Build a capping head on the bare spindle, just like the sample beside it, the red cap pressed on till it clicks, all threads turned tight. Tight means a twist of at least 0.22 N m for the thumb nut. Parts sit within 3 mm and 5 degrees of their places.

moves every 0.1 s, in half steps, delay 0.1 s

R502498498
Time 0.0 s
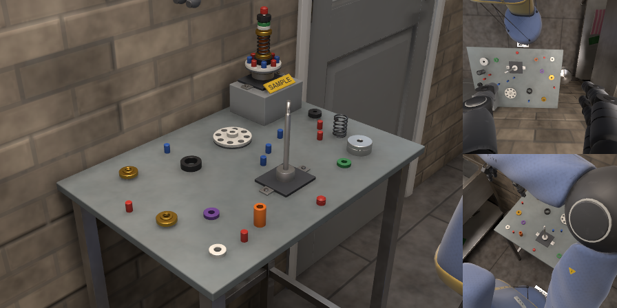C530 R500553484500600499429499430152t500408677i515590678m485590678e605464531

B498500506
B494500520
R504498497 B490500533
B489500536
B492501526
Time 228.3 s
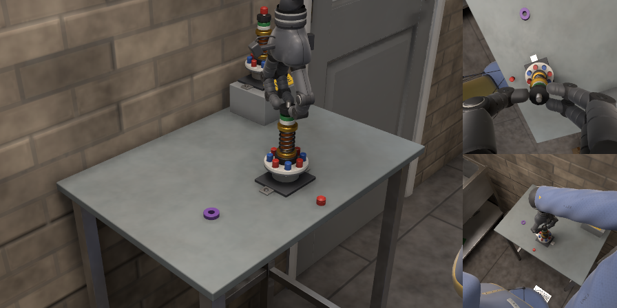C530 R527626520500600500470501595027t500471659i515520660m485522660e609481569

R500504502502598500500t500508497i500493497m500492497
R500502502502598500500
R500502502500598502500e492516514
R500502502500598502500
R498502502500598500500
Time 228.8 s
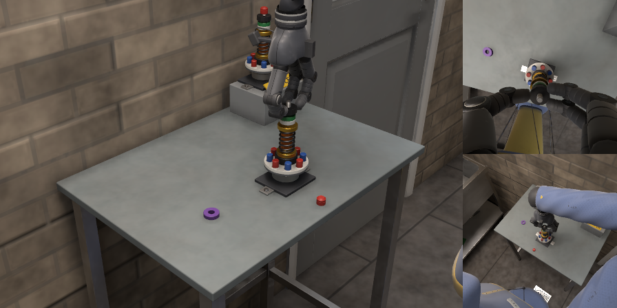C530 R527626520500600500558500582026t500473658i515521660m485522660e608486576

R498502502500598500500e490516510
R498502502500598500500
R498502502500598500500e491514506
R498502502500598500500
R498502502500598502500e489514506
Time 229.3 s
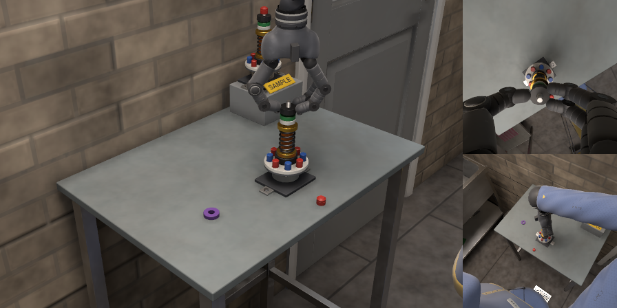C530 R527626520500600500600500503026t500473659i515521660m485522660e607492581

R498502502500598502500
R498502502500600500500e487514504
R496502503500600500500
R496502503502598500500
R496502503500598500500e486512500
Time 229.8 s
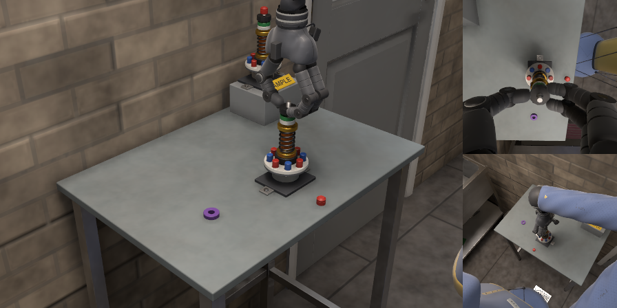C530 R527626520500600500562500422026t500473659i515521660m485522660e607498586

R496502503500598500500
R496502503502598500500
R496502503502598500500e486512500
R497502505500600502500
R497502505500598502500e490512502
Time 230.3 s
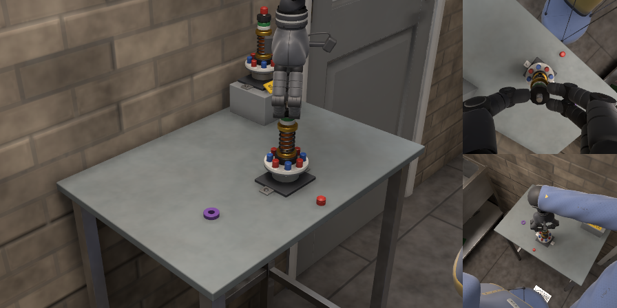C530 R527626520500600500476500403026t500473659i515521660m485522660e605503590

R497502505500598500500
R497502505500600500500e486510499
R497502505500600500500
R497502505500598500500e486510499
R499502504500598500500
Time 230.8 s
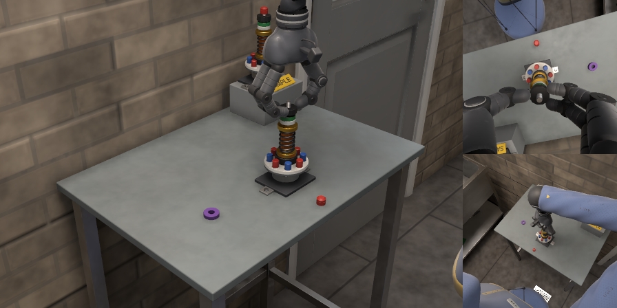C530 R527627520500600500408500461026t500473659i515521660m485521660e604509594

R499502504500586500500
R499502504500550500500
R499502504500516500500
hold
hold
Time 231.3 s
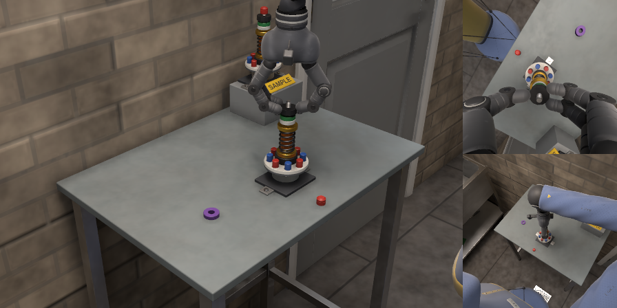C530 R527627520500600500402500519026t500473659i515520660m485521660e603512596

R499502504500496498500t500505498i500496498m500495498e493486485
R499502504500486498500t500501500i500499500m500499500
R499502504500454500500t500499500i500501500m500501500
R501502504498422500500t500498500i500503500m500503500e497478484
R501502504498406500500t500497500i500504500m500504500
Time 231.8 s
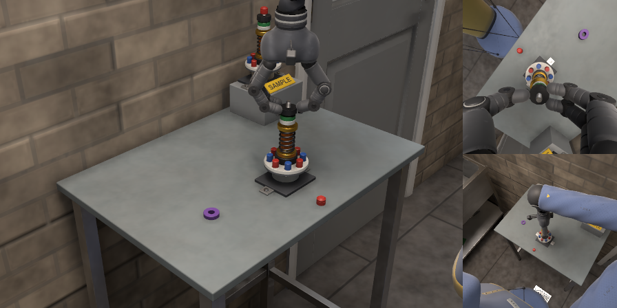C530 R527626520500600500400500504027t500471659i515521660m485521661e603511595

R501502504500404500500t500496500i500507500m500507500e496474478
R500504502500406498500i500506500
R498502502500406498500t500500499e494476477
R499502504498406500500t500502499
R501502504498404500500e498474476
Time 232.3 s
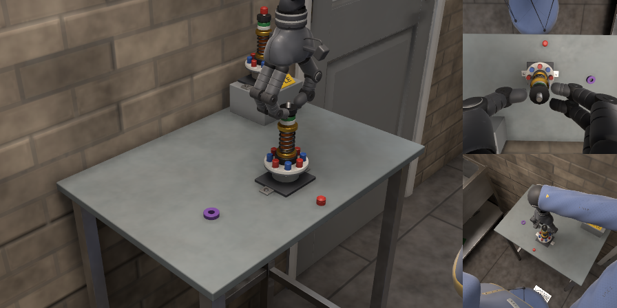C530 R527626520500600500433500425039t500467659i515528661m485528661e604506592

R501502504500404500500i500500499
R498502502500404500500e493472473
R498504502500406498500
R498502502498406498500e497474474
R501504504498404500500
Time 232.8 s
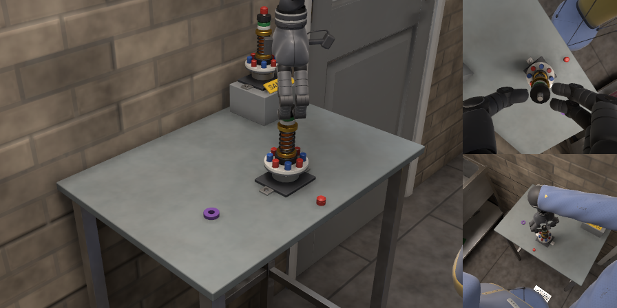C530 R527626520500600500517500401037t500469658i515529660m485529661e605501588

R501502504500406500500
R501502504500406500500e495472472
R498502502498406500500
R500502502498406500500e499472472
R501502504500406500500
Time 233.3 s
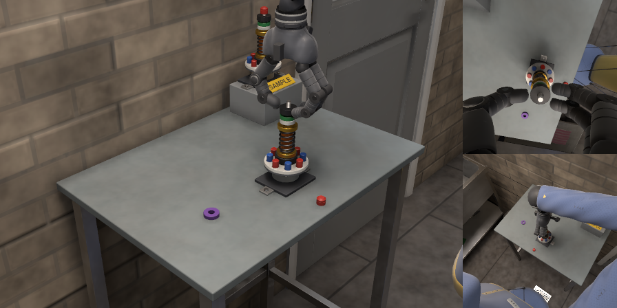C530 R527626520500600500587500451037t500469658i515529660m485529661e607495584

R498502502500404500500
R499502504498404500500e499474472
R499504504498404498500
R500502502500402500500
R500502502500402500500e498472468
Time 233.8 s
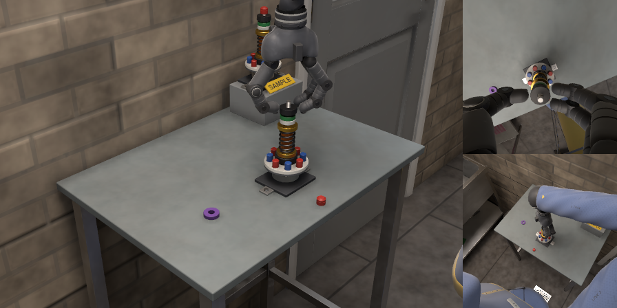C530 R527626520500600500593500538037t500469658i515529660m485529661e607490579

R501502504498402500500
R501502504498400500500e498474468
R499502504500400500500
R498502502500402500500e497472462
R500504502498402498500
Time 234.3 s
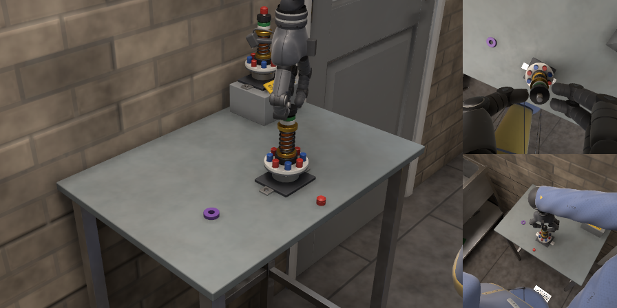C530 R527626520500600500525500597037t500469658i515529660m485529661e608484573

R501502504498402498500e500474465
R501502504498402500500
R498502502500400500500
R499502504500416500500e498478464
R500504502498454500500
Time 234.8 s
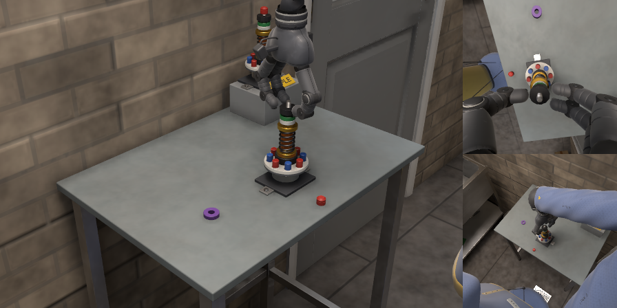C530 R527626520500600500437500577037t500469658i515529660m485529661e609478566

R501504504
R501502504500500500500
hold
R498502502500502500500t500505500i500495500m500494499
R499504504500504500500
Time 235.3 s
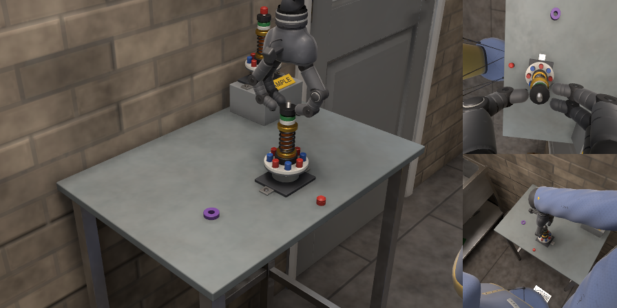C530 R527626520500600500422500563037t500469658i515529660m485529661e609477564

R501504504500508500500
R501504504500508500500t500498500i500495500m500495500
R499504504500508500500i500495500m500495500
R499504504500508500500i500499500m500501500
R500504502500522500500t500504499i500499499m500499499
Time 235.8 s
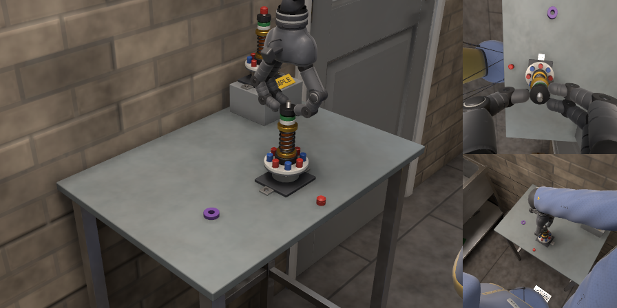C530 R527626520500600500426500568029t500471658i515522660m485522660e609478565

R500504502500558500500t500510497i500497498m500496498e492506503
R501504504500586500500t500512495i500493496m500492496
R498502502500596500500t500511495i500492496m500491496e493514516
R499502504500598500500
R498502502500598502500t500511495i500490496m500490496e492514514
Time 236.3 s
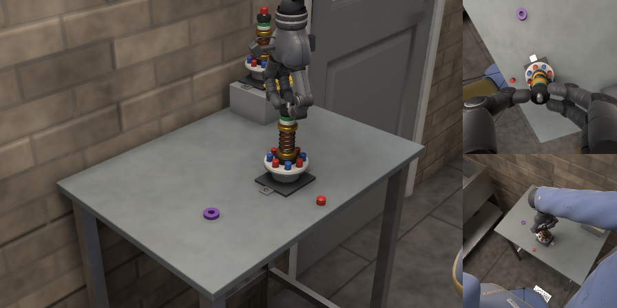C530 R527627520500600500475500597026t500474658i515522659m485522659e609481569

R498502502500600502500m500489496
R499502504500600500500e492514512
R498502502500598500500
R498502502500598500500
R498502502500598502500e492516514
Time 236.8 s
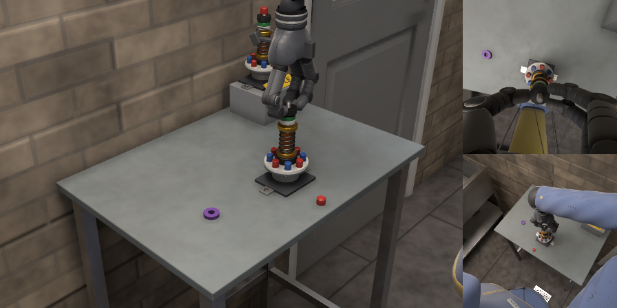C530 R527627520500600500562499578025t500474658i515522660m485522660e608486576

R498502502500598502500
R498502502500598500500e492514510
R498502502500600500500
R498502502500600502500e491514508
R498502502500598502500
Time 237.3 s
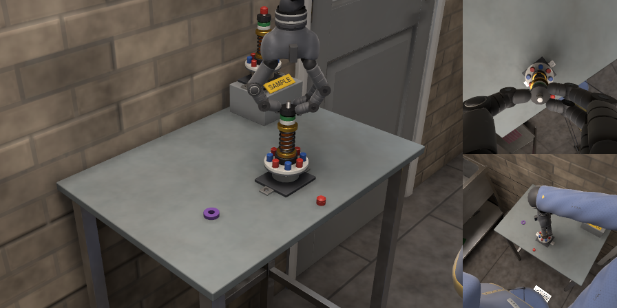C530 R527627520501600500600499497025t500474658i515522660m485522660e607493582

R498502502500598502500e489514506
R498502502500598502500
R498502502500600500500e489512504
R498502502500598500500
R498502502502598500500
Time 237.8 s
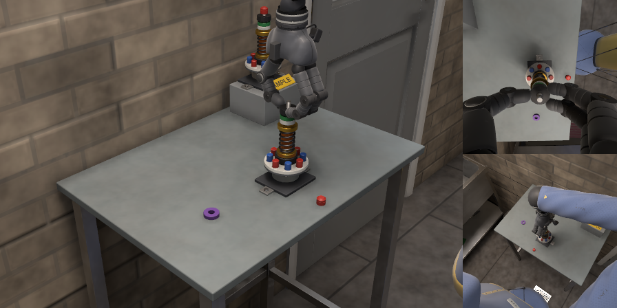C530 R527627520500600499558499419025t500474658i515522660m485522660e606498587

R498502502502598500500e486512500
R498502502500600500500
R498502502500598502500e488510500
R499502504502598500500
R498502502502598500500e485510497
